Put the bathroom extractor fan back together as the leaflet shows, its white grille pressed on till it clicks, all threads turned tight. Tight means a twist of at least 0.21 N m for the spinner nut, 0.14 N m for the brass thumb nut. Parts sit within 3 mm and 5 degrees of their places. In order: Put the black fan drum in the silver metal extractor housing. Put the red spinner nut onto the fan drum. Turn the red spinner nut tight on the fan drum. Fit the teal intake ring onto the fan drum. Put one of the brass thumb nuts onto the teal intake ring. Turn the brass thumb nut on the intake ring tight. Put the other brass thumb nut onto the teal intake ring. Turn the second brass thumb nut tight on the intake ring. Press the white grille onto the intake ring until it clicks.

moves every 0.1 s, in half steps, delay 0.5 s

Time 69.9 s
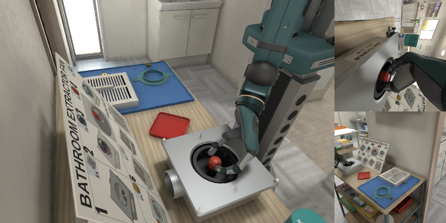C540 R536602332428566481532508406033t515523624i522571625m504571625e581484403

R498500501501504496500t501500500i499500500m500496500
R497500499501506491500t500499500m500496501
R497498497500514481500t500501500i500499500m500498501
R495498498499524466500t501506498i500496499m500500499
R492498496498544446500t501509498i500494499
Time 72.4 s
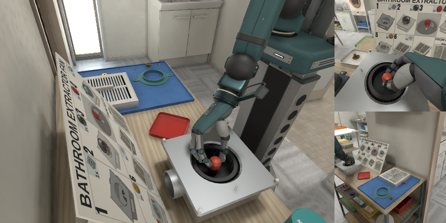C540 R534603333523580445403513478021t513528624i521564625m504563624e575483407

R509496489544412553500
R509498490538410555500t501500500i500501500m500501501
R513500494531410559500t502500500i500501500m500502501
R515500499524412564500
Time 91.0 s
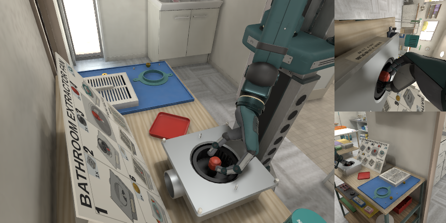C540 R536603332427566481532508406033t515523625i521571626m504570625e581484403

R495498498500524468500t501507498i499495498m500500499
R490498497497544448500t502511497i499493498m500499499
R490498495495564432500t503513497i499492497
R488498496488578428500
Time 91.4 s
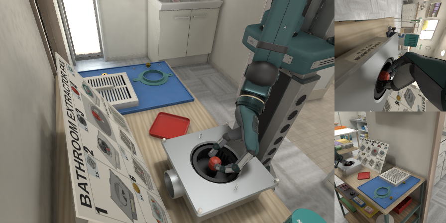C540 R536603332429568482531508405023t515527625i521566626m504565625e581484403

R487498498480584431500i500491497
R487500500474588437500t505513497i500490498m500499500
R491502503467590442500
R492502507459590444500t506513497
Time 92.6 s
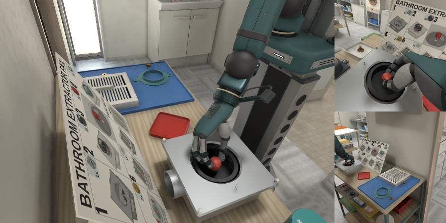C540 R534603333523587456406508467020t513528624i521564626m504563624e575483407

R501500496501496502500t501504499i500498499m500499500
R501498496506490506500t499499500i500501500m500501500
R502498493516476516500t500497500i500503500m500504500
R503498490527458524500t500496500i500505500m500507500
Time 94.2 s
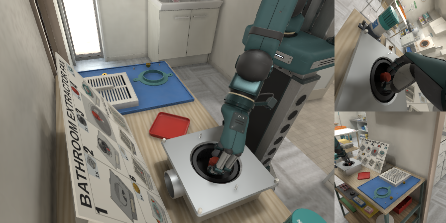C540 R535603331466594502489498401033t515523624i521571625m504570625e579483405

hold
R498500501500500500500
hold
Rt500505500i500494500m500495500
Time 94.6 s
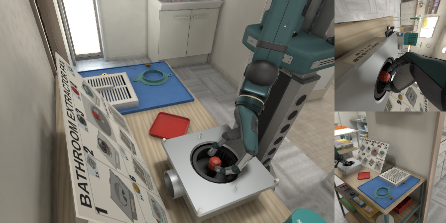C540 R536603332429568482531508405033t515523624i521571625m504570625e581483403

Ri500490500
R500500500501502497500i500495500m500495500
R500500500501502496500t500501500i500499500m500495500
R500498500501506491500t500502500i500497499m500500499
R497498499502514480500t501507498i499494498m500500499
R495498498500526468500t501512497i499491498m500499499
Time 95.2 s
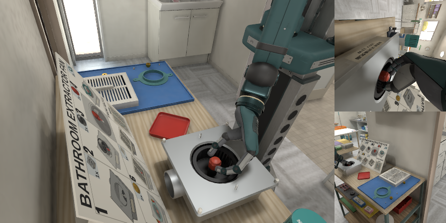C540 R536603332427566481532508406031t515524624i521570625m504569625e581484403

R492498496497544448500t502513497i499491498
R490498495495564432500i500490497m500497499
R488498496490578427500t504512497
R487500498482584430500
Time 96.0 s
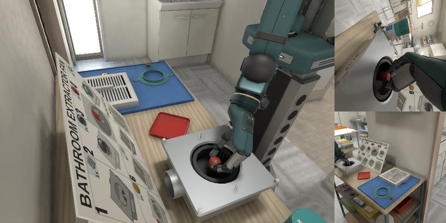C540 R535603332457590500499500400020t512528624i521564626m504562624e580482405

R495504510452582453500t507512497
R497504510454570459500
R498502507471542476500
hold
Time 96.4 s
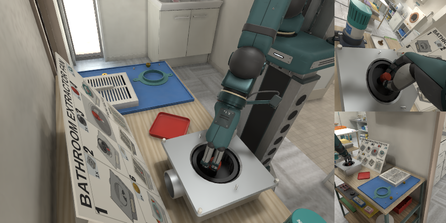C540 R534603332505600493437498422019t512528624i522564625m504562624e577483406

R501504502497502499500
R500504500500500500500i499492498m500496499
Rt502508498i499494498m500497499
R500504500503496503500t501503500i500498500m500499500
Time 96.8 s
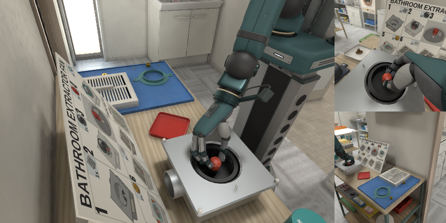C540 R534603332523584451405510472020t513528624i522563625m504564624e575483407

R500502500508490506500t500499500i500501500m500501500
R501502496518476515500t500497500i500503500m500504500
R502502493527458524500t500496500i500504500m500505500
R503500490538438537500
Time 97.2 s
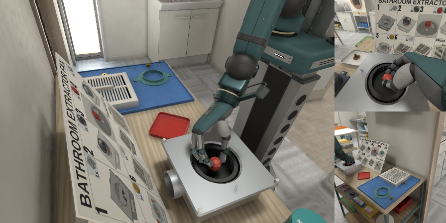C540 R534603332523580445403512477019t516529624i522562625m504564624e575483407

R504496488544420546500i500502500
R507496489544412553500i500503500m500502500
R510498492538412555500
R513498495531412559500t499500500i499503500
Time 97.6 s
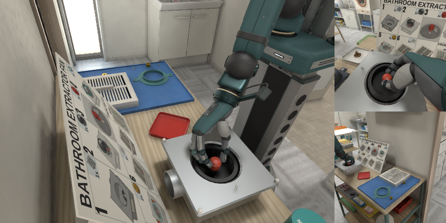C540 R534603332523585453405509469023t516526624i522564625m504565625e575483407

R514500497524412564500t499499500m500501501
R513502502518416570500
R514504504511422575500
R512504504505436570500
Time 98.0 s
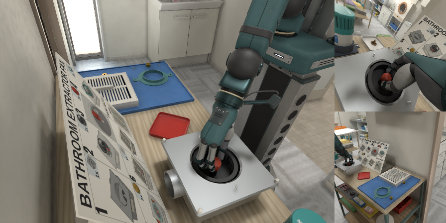C540 R534603332506599492435498424030t516524624i522568625m504569625e577483406

R508504506501452559500
R504502505502474535500
R501500502500492513500
hold
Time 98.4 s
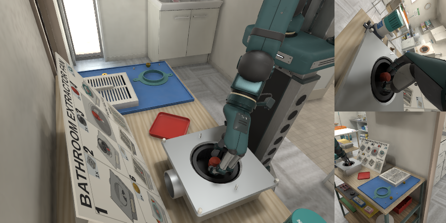C540 R535603332459591501497499400033t515523624i521571625m504571625e580482405

R500500500500500500500
Rt500505500i500495500m500494500
hold
R498500501501502497500i500495500m500494500
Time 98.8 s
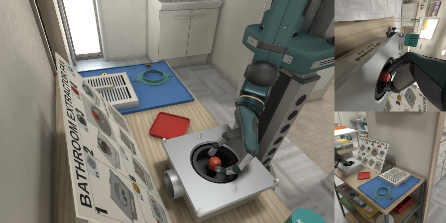C540 R536603332428567482532508406033t515523624i521571625m504571626e581484403

R498500501501504496500t500504500i500494500m500495500
R499498498499506492500t500502499i500498499m500499499
R497498499500514481500t501506499i500496499m500499499
R495498498501526466500t501510498i500494498m500499499
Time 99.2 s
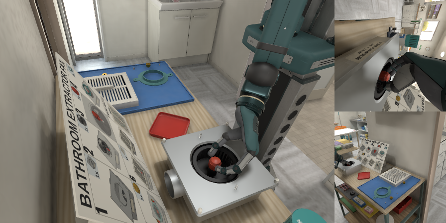C540 R536603332427566481532509406028t515525624i521568626m504568626e581484403

R492498496499544448500t502510498i500493498m500498499
R490498495494564432500t502511497i500491498m500497499
R488498496488578428500t504511498i499491498
R487500498483584432500t507512497m500497499
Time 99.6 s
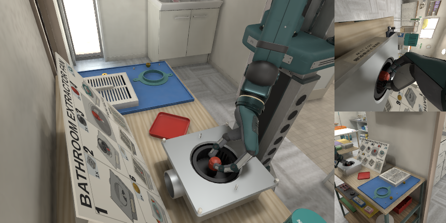C540 R536603332431570484529507405022t515527624i521565625m504563625e581484403

R488500502474588437500t509513497
R489502506467590442500t511513497m500498500
R491506510459590444500
R493506511454588448500
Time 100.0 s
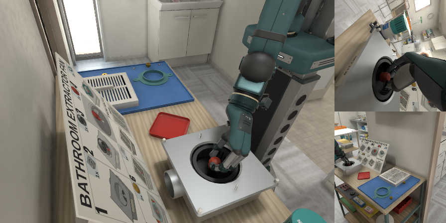C540 R535603332464593502491499400018t510529624i522564625m504561624e580482405

R495506510451582451500
R495506510454570459500t512513497i499491497m500496498
R497506510472542474500
R499506504490514491500t507513497i499494498m501493498
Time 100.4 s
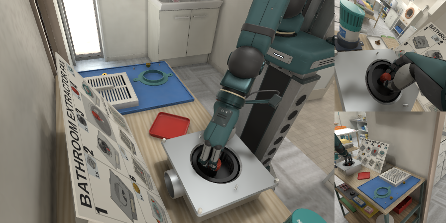C540 R534603332510599489431499428019t510529624i521564625m504561624e577483406

Rt501511497m501493498
R501504502500500500500
hold
Rt499508498i500496499m500495498
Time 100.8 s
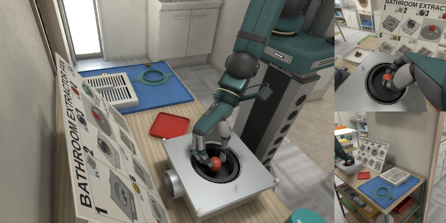C540 R534602332523582448404511474018t517529624i521562625m504564625e575483407

R501506502t500503500i500499500m500498500
Rt500499500i500501500m500501500
R501506502503496503500t500497500i500503500m500504500
R503504501506492504500t500496500i500505500m500505500
R502502499511486509500t498495500i500507500m500508500
R501500496518474515500t497496500i500507500m500508501
R501500491528456526500t497498500i500504500m500508501
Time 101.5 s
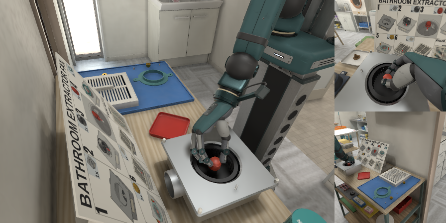C540 R534603332523581445403512477018t519529624i521562625m504564625e575483407

R502498489537438538500t497500500m500508501
R504498488538428542500t498500500m500507501
R507498489538426544500m500505501
R507498491533426546500m500498500
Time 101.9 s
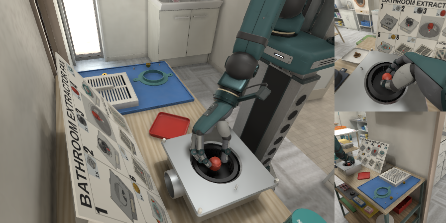C540 R534603333523584451404510472027t519525624i521567625m504566624e575483407

R510498492528428545500m500496500
R511500494522440539500
R508500497513454531500
R504500501507474519500
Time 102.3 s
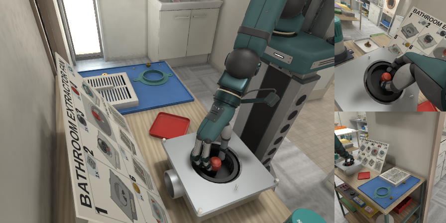C540 R534603332514597482423499437035t515523624i521571625m504574625e576483407

hold
hold
Rt500505500i500496500m500495500
hold
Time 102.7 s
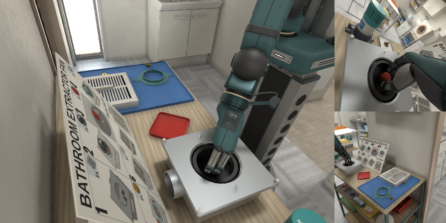C540 R534603331485599504466498406034t515523624i521571625m504572625e578483406

Rt500505500i500496500m500495500
Rt500499500i500496500m500495500
Rt500499500m500495500
Ri500496501m500495500
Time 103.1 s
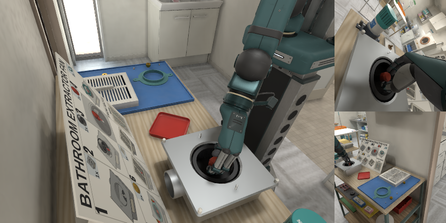C540 R534603332476597504477499403033t515523624i521571625m504571625e579483405

Ri500501500m500495500
R500500500m500494500
Rt501510498i500494498m500498498
Rt501517496i499489497m500497497
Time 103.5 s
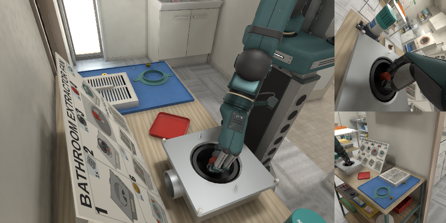C540 R535603332476597504477499403025t515526625i521566625m504565625e579483405

R501500502499502498500t501512497i499493499m500498498
R500500500498508494500t501513497i499492499m500496499
R498500501497514491500t502514496i500490497m500495498
R496500501495520485500t502516496
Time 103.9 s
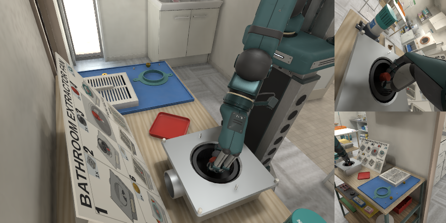C540 R534603331476597504477499403023t515524625i521566625m504560626e579483405

R496500501493526481500
R496500501492528482500
R494500502492528482500t505517495i499490497m501494498
R495500504490528482500t506519495i499489497
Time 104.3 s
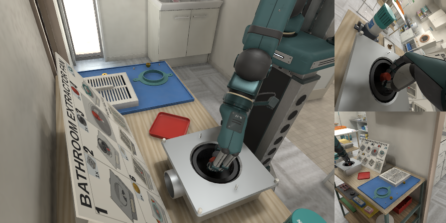C540 R535603331479598504473498404020t514527624i521564626m504561625e578483405

R495500504490528482500t507521494i498488496m500493497
R495500504490528482500t508522493i498487495m500492496
R496502506488528483500t510522493
R498502505486528484500m501493497
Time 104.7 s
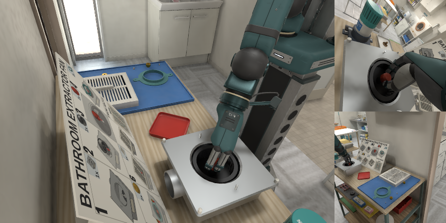C540 R535603331493600501455498411019t512527624i522563625m504561625e578483406

R498500505488528483500
R497502503488528483500
R498502505487526486500t513520494m500492497
R498502505487522488500
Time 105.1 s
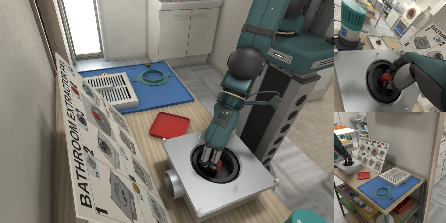C540 R534603332506600493436499423018t510528624i521562625m504560624e577483406

R497502503490518489500t515520494i499486495m500491497
R499500503495512493500
Rt516521494
hold
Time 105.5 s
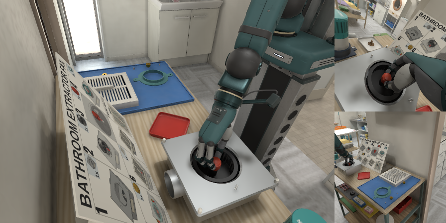C540 R534603332515597481422500438018t508529623i521562625m505561625e576483407

Rt517521494
Rt514516496i498489497m500493498
R500502500500500500500t504505499i499496499m500498499
Rt499499500i500501500m500501500
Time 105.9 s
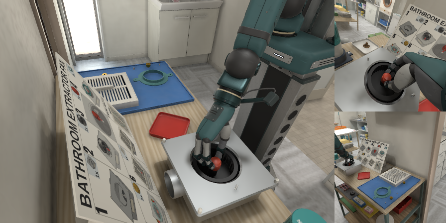C540 R534603332519595474416502446018t508529623i522563625m504561625e576483407

R500502500501498502500t500497500i500503500m500503500
R500500500503494503500t501495500i500505500m500505500
R499500498507486508500t505494501i500507500m500509500
R501498497513476514500t505496501i500505500
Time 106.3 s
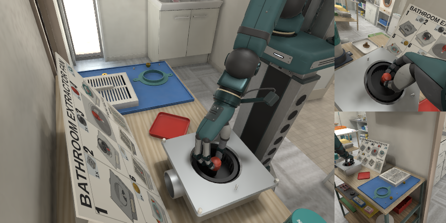C540 R534603332519595474416502446018t509529623i522563625m504561625e576483407

R502498495521460524500t505499501i500502500m500504500
R504498494524444534500
R508500493526436540500
R509498495525436540500t501500500i499500500
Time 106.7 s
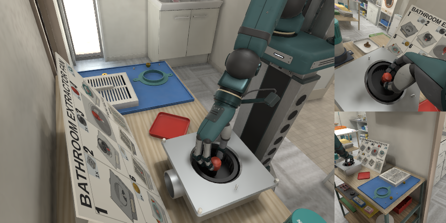C540 R534603332518596476418501443027t509525623i522568626m504566625e576483407

R508500497518448534500t501500500
R506500498512460528500
R504500499506478517500
hold
